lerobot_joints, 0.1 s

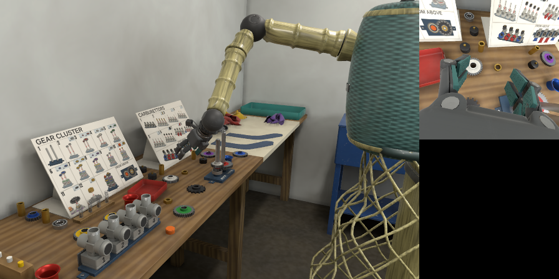R joints 103 2 42 94 63 71 -41, 809 10 141, 56 -40 -72, -58 -82 0, 83. Torso joints 832. Base. Camera 392 1340 601, 23 -93 -28, -97 -24 2
{"j1.pos": 103.5, "j2.pos": 2.3, "j3.pos": 41.8, "j4.pos": 94.3, "j5.pos": 63.5, "j6.pos": 70.6, "j7.pos": -41.1, "grip.pos": 74, "t1.pos": 831.8, "forward.pos": 0.0, "left.pos": 0.0, "turn_left.pos": 0.0}

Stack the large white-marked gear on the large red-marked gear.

{"j1.pos": 101.2, "j2.pos": 2.7, "j3.pos": 39.2, "j4.pos": 91.1, "j5.pos": 56.2, "j6.pos": 62.4, "j7.pos": -46.1, "grip.pos": 74, "t1.pos": 831.8, "forward.pos": 0.0, "left.pos": 0.0, "turn_left.pos": 0.0}
